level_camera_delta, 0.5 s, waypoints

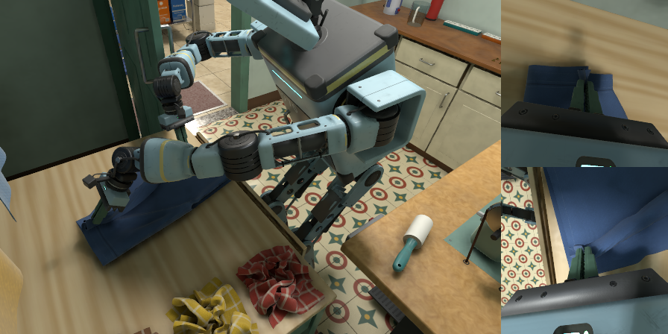R -209 744 927, 20 95 -22, -73 0 -69, 3. L -401 746 581, -52 79 -33, -54 -1 84, 5. Base. Camera 974, 3 68 74, 100 -4 0

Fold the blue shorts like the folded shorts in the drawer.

R497501503504499503530 L496501504498500501517 B500500500
